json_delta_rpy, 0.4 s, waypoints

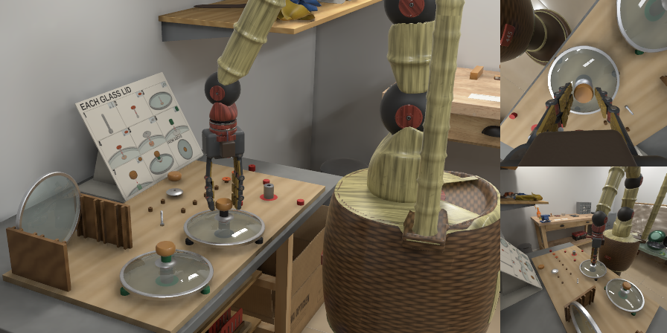R 451 8 106, 0 -1 -100, 81 58 -1, 49. Base. Camera -52 1391 772, 28 -89 -37, -95 -30 1

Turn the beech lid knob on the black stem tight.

{"arm": {"position": {"x": 0.7, "y": -0.6, "z": 0.4}, "rotation": {"roll": 0.3, "pitch": 0.3, "yaw": 43.2}}, "base": {"forward": 0.0, "left": -0.1, "turn_left": 0.0}}
